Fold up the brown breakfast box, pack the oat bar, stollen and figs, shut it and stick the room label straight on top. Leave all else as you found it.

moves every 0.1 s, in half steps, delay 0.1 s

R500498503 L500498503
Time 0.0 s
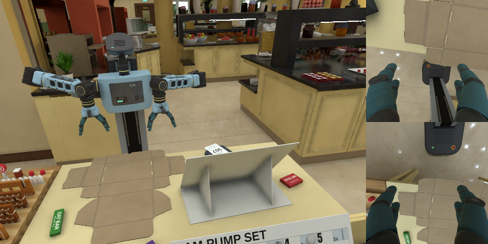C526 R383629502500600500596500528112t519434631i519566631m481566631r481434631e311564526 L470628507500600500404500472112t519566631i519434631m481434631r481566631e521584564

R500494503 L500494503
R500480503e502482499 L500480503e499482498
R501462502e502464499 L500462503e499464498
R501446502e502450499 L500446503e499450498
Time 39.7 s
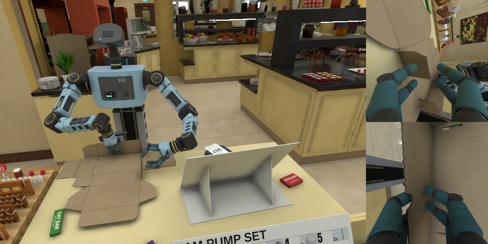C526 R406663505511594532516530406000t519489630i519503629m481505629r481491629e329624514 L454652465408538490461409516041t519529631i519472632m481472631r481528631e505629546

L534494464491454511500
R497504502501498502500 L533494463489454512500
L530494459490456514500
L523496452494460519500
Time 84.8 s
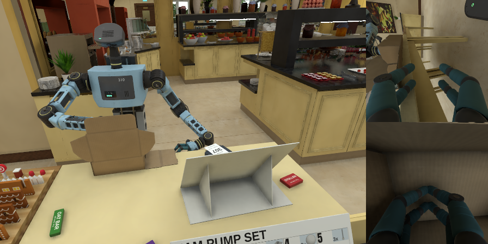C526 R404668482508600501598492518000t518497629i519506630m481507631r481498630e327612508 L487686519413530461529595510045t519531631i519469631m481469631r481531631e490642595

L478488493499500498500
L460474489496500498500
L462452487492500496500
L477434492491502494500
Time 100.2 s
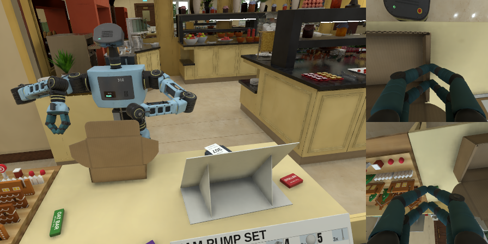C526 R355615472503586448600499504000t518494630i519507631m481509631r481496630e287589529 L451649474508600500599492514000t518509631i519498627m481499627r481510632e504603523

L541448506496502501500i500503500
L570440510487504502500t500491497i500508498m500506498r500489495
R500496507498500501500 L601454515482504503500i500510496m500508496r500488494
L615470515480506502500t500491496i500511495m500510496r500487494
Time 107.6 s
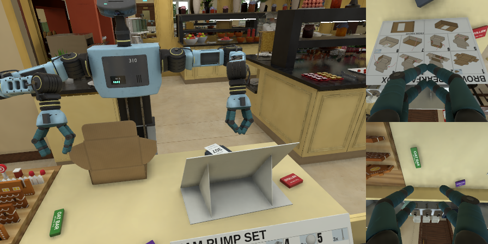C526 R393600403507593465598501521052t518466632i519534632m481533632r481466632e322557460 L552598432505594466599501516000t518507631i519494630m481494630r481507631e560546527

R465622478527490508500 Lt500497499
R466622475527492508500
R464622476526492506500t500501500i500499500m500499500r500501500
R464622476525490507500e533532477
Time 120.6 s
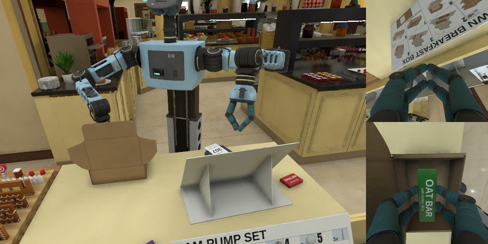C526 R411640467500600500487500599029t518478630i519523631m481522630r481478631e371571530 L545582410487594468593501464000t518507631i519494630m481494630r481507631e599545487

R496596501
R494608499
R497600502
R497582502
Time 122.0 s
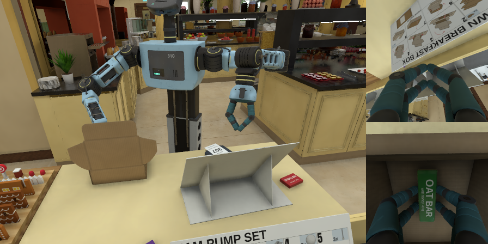C526 R410667466500600500487500599030t518478630i519524631m481523631r481477631e377581528 L545582410487594468593501464000t518507631i519494630m481494630r481507631e599545487

Rt500495500i500505500m500505500r500495500
Rt500491500i500508500m500508500r500491500
Rt500493500i500508500m500506500r500490500
Ri500507500r500491500
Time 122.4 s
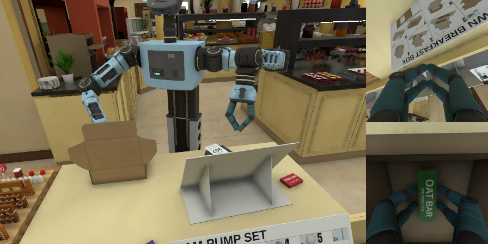C526 R410667466500600500487500599043t518470631i519529631m481529631r481472630e378581528 L545582410487594468593501464000t518507631i519494630m481494630r481507631e599545487

Ri500502500
Rr500496500
Rt500500501i500499501r500500501
Ri500499500m500499500
R500496503t500504500i500493500m500494500r500507500
R500478503t500508498i500488497m500488498r500513498
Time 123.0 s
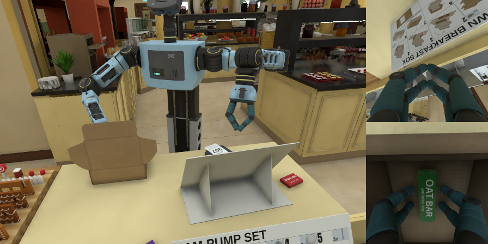C526 R410667466500600500487500599048t518468631i519533631m481531631r481465631e378581528 L545582410487594468593501464000t518507631i519494630m481494630r481507631e599545487

R500452503t500506499i500491499m500492499r500510499
R498418501t500496501i500504501m500505501r500498501
R498396501r500494501
R500390503i500507501
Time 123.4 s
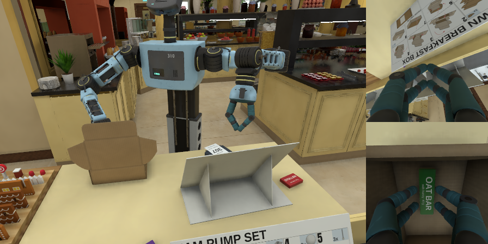C526 R410661466500600500487500599035t518473630i519525630m481524630r481474630e375579529 L545582410487594468593501464000t518507631i519494630m481494630r481507631e599545487

R500400503t500498500
R500432503
R500464503
hold
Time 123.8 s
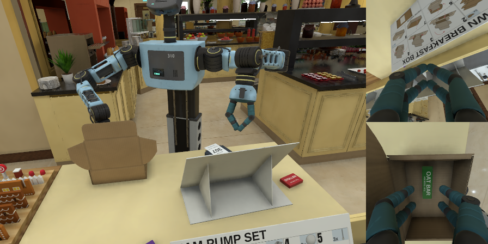C526 R410644466499600500487500599047t518468631i519531631m481531631r481469631e371573530 L545582410487594468593501464000t518507631i519494630m481494630r481507631e599545487

Li500503499
hold
hold
L526508521503494500500t500502500i500498501m500497501r500502500
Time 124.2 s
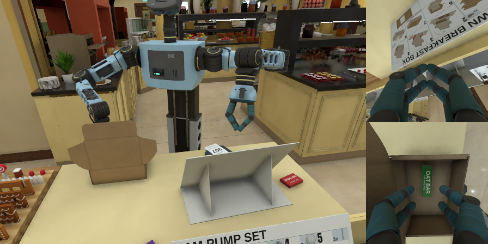C526 R410643466500600500487500599047t518468631i519532631m481531631r481469631e371572530 L545582410487594468593501464000t518507631i519494630m481494630r481507631e599545487

L557518540506486501500t500524504i500476505m500476505r500523504
L586528557508480501500t500540504i500454504m500455504r500545503
L603532567510478500500t500549498i500449499m500450499r500550499
L607538569512476499500t500534496i500464496
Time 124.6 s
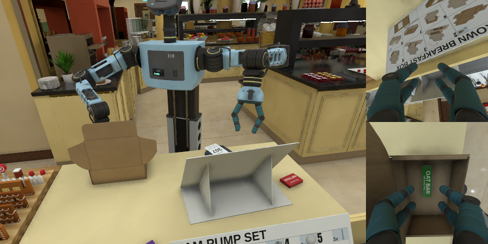C526 R410643466500600500487500599047t518468631i519532631m481531631r481469631e371572530 L555586417489595470596502472056t518537636i519465636m481465636r481535635e602541495

L608542568512476499500t500517496r500518496
L606546565512474499500i500493498
L608550564513474501500i500498499e501480572
L608552564513476501500m500499500
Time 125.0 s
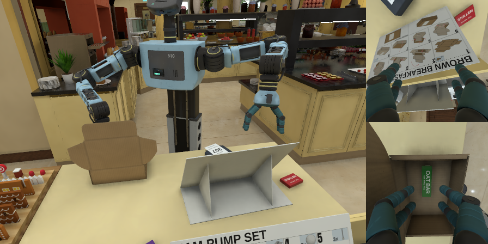C526 R410643466500600500487500599047t518468631i519532631m481531631r481469631e371572530 L574594428493597475599504486106t518562631i519439631m481439631r481561631e605535512

L608552564512476499500t500499500i500501500r500500499
L608552564512476499500m500501500r500499500
L608552564512474499500m500501500
L608552564512474499500
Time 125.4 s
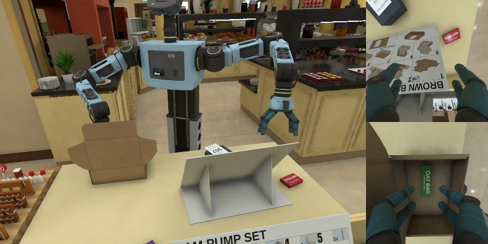C526 R410643466500600500487500599047t518468631i519532631m481531631r481469631e371572530 L592603438495598481600505501105t518561631i519439631m481439631r481560631e604532522

L608552564513474498500
L608556561513474498500
L602564556513474498500r500501500
L587582537513472498500
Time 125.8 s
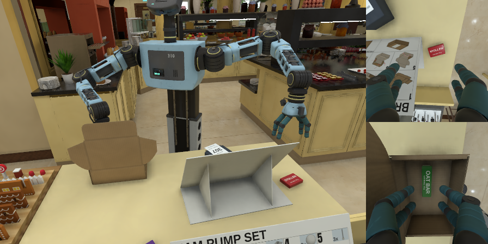C526 R410643466500600500487500599047t518468631i519532631m481531631r481469631e371572530 L611612449497599487599505516105t518561631i519439631m481440631r481560631e603531527

L563600517513472498500
L535616490513472498500
L512622472512474499500
R498500501 L496614463510476498500
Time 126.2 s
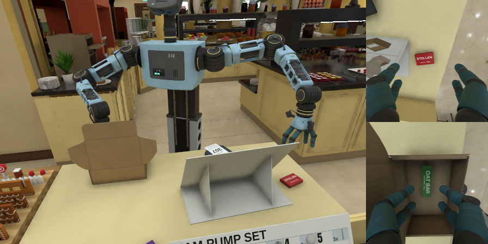C526 R410643466500600500487500599047t518468631i519532631m481531631r481469631e371572530 L622630451498600495595503532105t518561631i519439631m481440631r481561631e605535519

L492598467508480497500
L491564477505486497500
L493532490
hold
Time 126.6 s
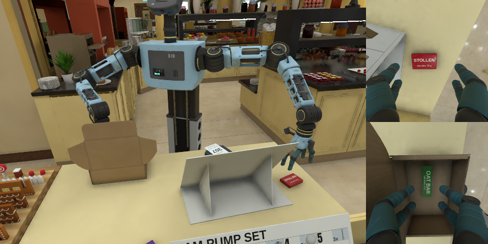C526 R410643466500600500487500599047t518468631i519532631m481531631r481469631e371572530 L621646446499600500590501543105t518561631i519439631m481440631r481561631e605542505

hold
hold
hold
hold
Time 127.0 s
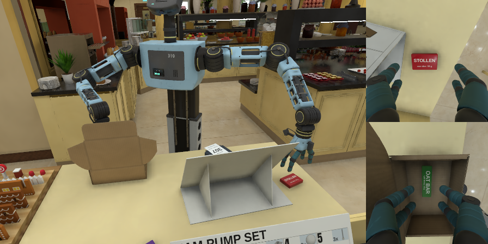C526 R410643466500600500487500599047t518468631i519532631m481531631r481469631e371572530 L621646446500600500590500543105t518561631i519439631m481440631r481561631e605543503

L498498501
L497498500
hold
L497498500
hold
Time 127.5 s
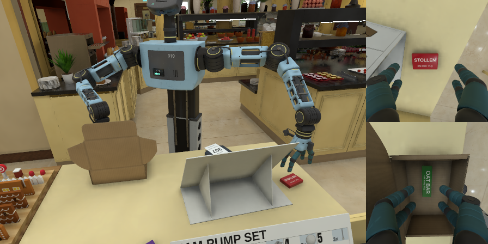C526 R410643466500600500487500599047t518468631i519532631m481531631r481469631e371572530 L621646445500600500590500543105t518561631i519439631m481440631r481561631e605543503

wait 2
L498524504t500499500i500501500m500502500r500498500
L500552503m500501500r500499500
L498574501500498500500m500499500
L500580500m500499500
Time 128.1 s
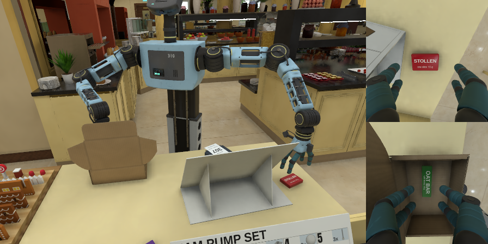C526 R410643466500600500487500599047t518468631i519532631m481531631r481469631e371572530 L620650445500600500590500543103t518560631i519440631m481441631r481560631e604545501

L498570501i500499500
L498558501
L500548503
L500542503
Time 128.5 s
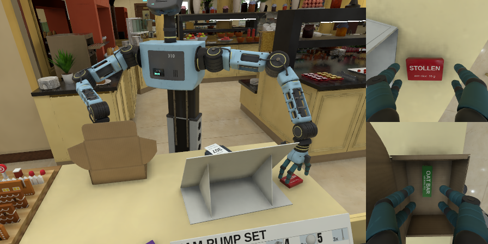C526 R410643466500600500487500599047t518468631i519532631m481531631r481469631e371572530 L620663445499600500590501544104t518560631i519440631m481440631r481560631e601550492

L500528503
L500514503
hold
hold
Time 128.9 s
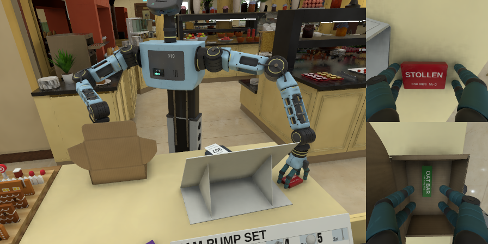C526 R410643466500600500487500599047t518468631i519532631m481531631r481469631e371572530 L620668445499600500590500544104t518560631i519439631m481440631r481560631e599554489

hold
R494480533 Lt500489500i500512500m500512500r500488500
R489462564
R484442596e454458574 Lt500489500i500511500m500511500r500489500
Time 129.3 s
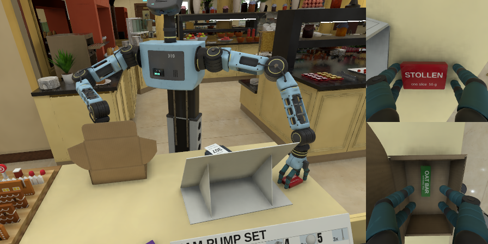C526 R410641469500600500487500599047t518468631i519532631m481531631r481469631e371572531 L620669445500600500590500544093t518554632i519445631m481445631r481555631e599554488

R482434610e454454588 Lm500505500r500495500
R484438606 Lt500495501i500507501m500508501r500492501
R486448592502500499500 Lt500491501i500516501m500516501r500484501
R491466560 Lt500487500i500522500m500522500r500478500
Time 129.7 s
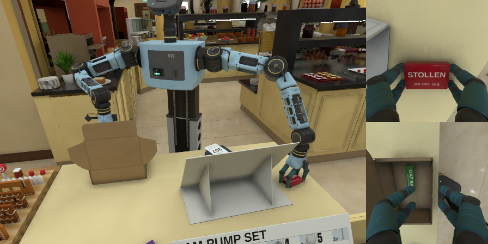C526 R407631486499600499487501599047t518468631i519532631m481531631r481469631e363565545 L620668445500600500590500544081t518548632i519451631m481451631r481548631e599554488

hold
hold
hold
hold
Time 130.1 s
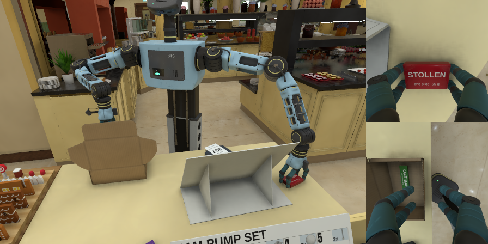C526 R406628491500600500487500599047t518468631i519532631m481531631r481469631e361562552 L620668445500600500590500544079t518547631i519452632m481452632r481548632e599554488

L500496503
L500482503
L500464503
L500444507
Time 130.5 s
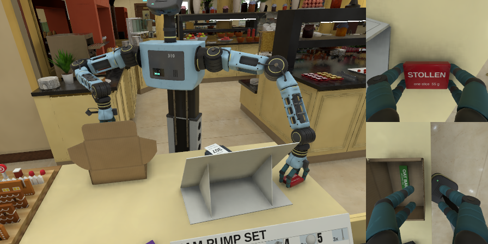C526 R406628491500600500487500599047t518468631i519532631m481531631r481469631e361562552 L620667445500600500590500544079t518547631i519452632m481452632r481548632e600553489

L501434516
L503440532e522464560
L504456551e519468562
L498476577e516470569
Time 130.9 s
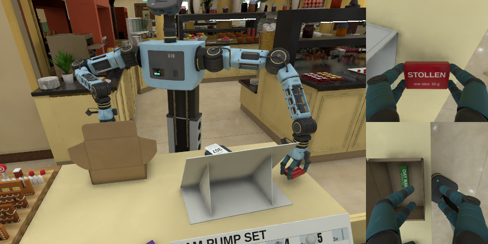C526 R406628491500600500487500599047t518468631i519532631m481531631r481469631e361562552 L621657448500600500590500544079t518547631i519452632m481452632r481548632e603547497

L488490598e512464570
L475502608
L468510598
L474510567
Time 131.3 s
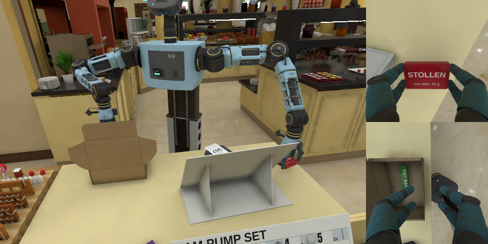C526 R406628491500600500487500599047t518468631i519532631m481531631r481469631e361562552 L619656463500600500590500544079t518547631i519452632m481452632r481548632e605542508

hold
L495500513
hold
hold
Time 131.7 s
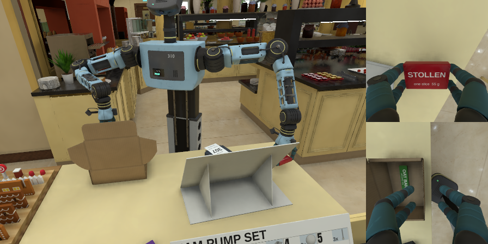C526 R406628491500600500487500599047t518468631i519532631m481531631r481469631e361562552 L616657469500600500590500544079t518547631i519452632m481452632r481548632e605539512

hold
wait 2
L500500503
hold
hold
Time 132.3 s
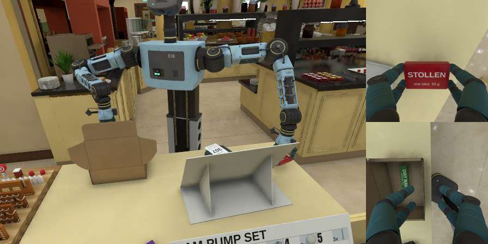C526 R406628491500600500487500599047t518468631i519532631m481531631r481469631e361562552 L616657470500600500590500544079t518547631i519452632m481452632r481548632e605539512

L500498503
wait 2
B499496500
B498485500
B495471500
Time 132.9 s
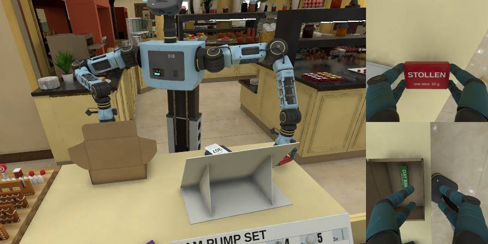C526 R406628491500600500487500599047t518468631i519532631m481531631r481469631e361562552 L616658470499600500590500544079t518547631i519452632m481452632r481548632e605539512

B492458501
B491448501
B491444501
B491447501
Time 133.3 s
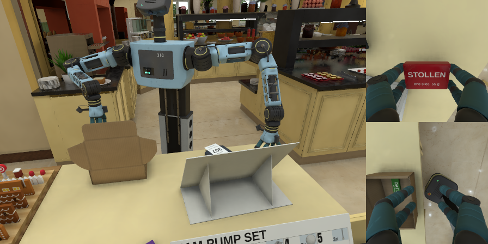C526 R388628502500600500487500599047t518468631i519532631m481531631r481469631e346562561 L599657481500600500590500544079t518547631i519452632m481452632r481548632e591538521

B492454501
B494465501
B496480501
hold
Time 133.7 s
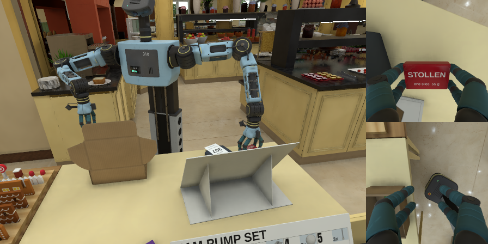C526 R372628511500600500486500599047t518468631i519532631m481531631r481469631e329562570 L583657491500600500590500544079t518547631i519452632m481452632r481548632e573539532

hold
hold
hold
hold
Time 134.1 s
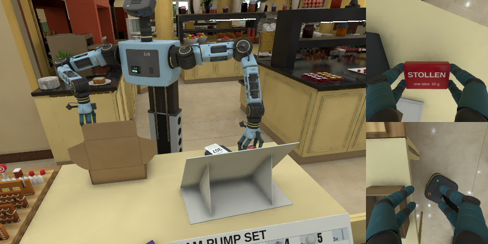C526 R374628510500600500486500599047t518468631i519532631m481531631r481469631e327562571 L584658490499600500590500544079t518547631i519452632m481452632r481548632e572539533

hold
hold
hold
hold
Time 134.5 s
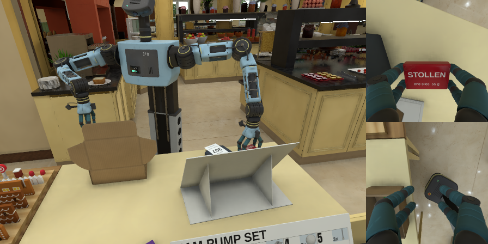C526 R373628511500600500486500599047t518468631i519532631m481531631r481469631e327562571 L583657491500600500590500544079t518547631i519452632m481452632r481548632e572539533

hold
hold
hold
L481466504500512500500
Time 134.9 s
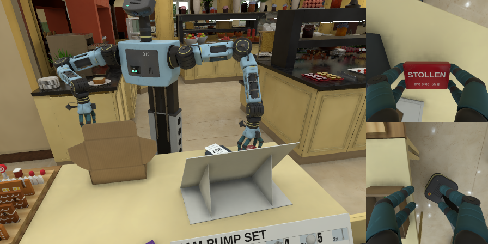C526 R373628511500600500486500599047t518468631i519532631m481531631r481469631e327562571 L583657491500600500590500544079t518547631i519452632m481452632r481548632e572539533

L463436504500524500500
L439416503500538500500
L418418501500544500500
L395436500500548500500
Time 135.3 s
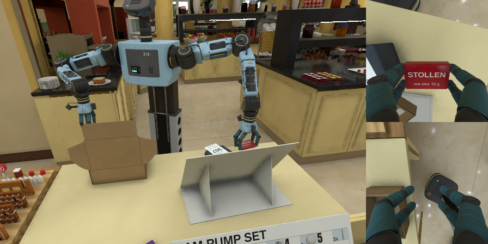C526 R373628511500600500486500599047t518468631i519532631m481531631r481469631e327562571 L577648491500600500595500531079t518547631i519452632m481452632r481548632e571534538

L378460497500548500500
L366480493500548500500e499496488
L362490494501548502500e504512478
L359494493500548503500
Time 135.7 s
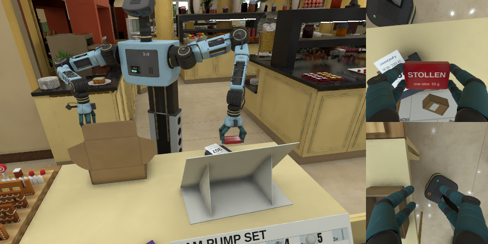C526 R373628511500600500486500599047t518468631i519532631m481531631r481469631e327562571 L557641490501600500600499503079t518547631i519452632m481452632r481548632e570529540

L359494493500548503500
L360496495498548501500
L360496495498546501500
L360496495498546501500
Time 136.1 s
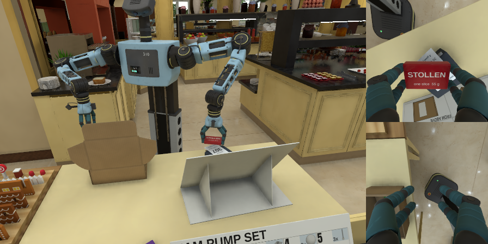C526 R373628511500600500486500599047t518468631i519532631m481531631r481469631e327562571 L533640488501600500597499475079t518547631i519452632m481452632r481548632e571533532

L359496493501546502500
L361496492501548502500
L361494492500548503500
L362494494498548501500
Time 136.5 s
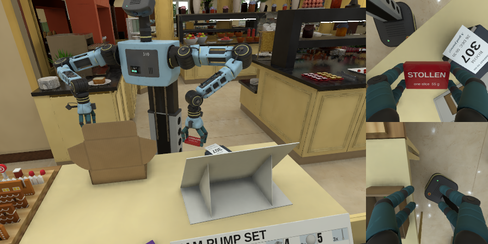C526 R373628511500600500486500599047t518468631i519532631m481531631r481469631e327562571 L509640487500600501586500450079t518547631i519452632m481452632r481548632e569544517

L360494495498546501500
L360496495498546501500e413582392
L360496495500546503500
L362494494498548501500
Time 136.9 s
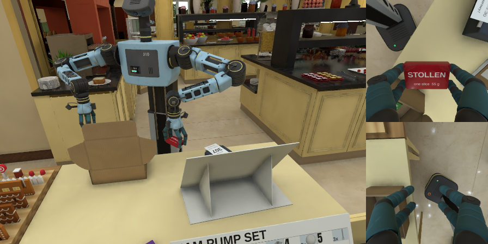C526 R373628511500600500486500599047t518468631i519532631m481531631r481469631e327562571 L485639485500600500569500428079t518547631i519452632m481452632r481548632e559560499

L362494494498548501500
L361494492498548501500
L361496490498546501500
L366498479498546501500
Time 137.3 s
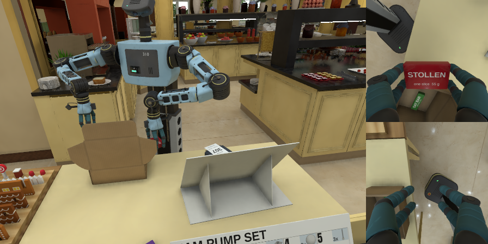C526 R373628511500600500486500599047t518468631i519532631m481531631r481469631e327562571 L461639484500600500546500411079t518547631i519452632m481452632r481548632e539570484

L375500468498546501500
L394502449500544503500
L417506441500538503500
L450504452500526503500
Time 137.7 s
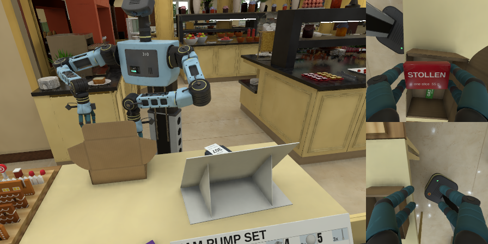C526 R373628511500600500486500599047t518468631i519532631m481531631r481469631e327562571 L441639477501600500521500402079t518547631i519452632m481452632r481548632e518574476

L478502472
hold
hold
hold
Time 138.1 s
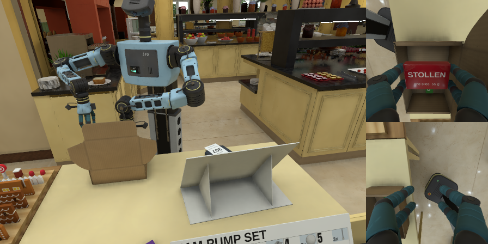C526 R373628511500600500486500599047t518468631i519532631m481531631r481469631e327562572 L436640472500600500513500401079t518547631i519452632m481452632r481548632e512574475

hold
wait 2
L506500501
hold
hold
